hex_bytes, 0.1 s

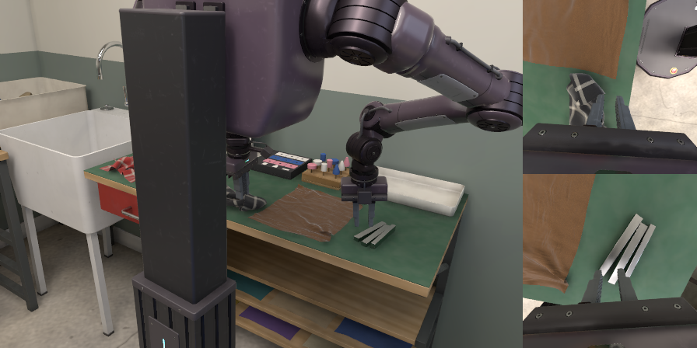R 279 528 975, 13 99 7, 98 -11 -17, 24. L -42 507 1093, 7 99 12, -54 14 -83, 18. Base. Camera 1404, 1 38 92, 100 -2 0

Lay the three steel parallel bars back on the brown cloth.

81D8628158277D08CCC867DE7F47F97D18097FFD64800800800
